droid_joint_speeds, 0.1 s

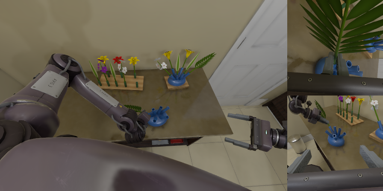R joints -21 70 10 99 -65 46 -165, 389 -289 247, 16 91 -37, 98 -17 0, 110. L joints 73 32 -129 121 -26 -87 25, 400 110 123, 78 9 -62, 56 -54 63, 7. Torso joints 867. Base. Camera 123 18 746, 53 16 -83, 29 -96 0

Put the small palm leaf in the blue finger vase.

[-0.01, 0.00, 0.01, 0.01, 0.00, -0.01, 0.00, 0.00, 0.01, -0.02, -0.03, -0.02, 0.01, 0.01, 0.02, 0.93, 0.000, 0.000, 0.000, 0.00]
